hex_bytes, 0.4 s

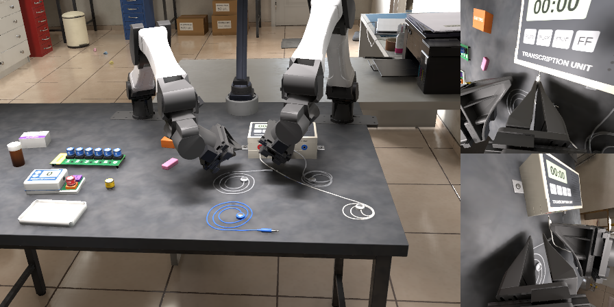R -11 522 1089, 73 62 28, 66 -75 -6, 20. L 56 530 1094, -54 79 29, 81 58 -9, 5. Camera 569, -2 44 90, 100 4 0

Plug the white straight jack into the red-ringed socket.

800800800800800800BD383D7EE7F68007FE803FFF
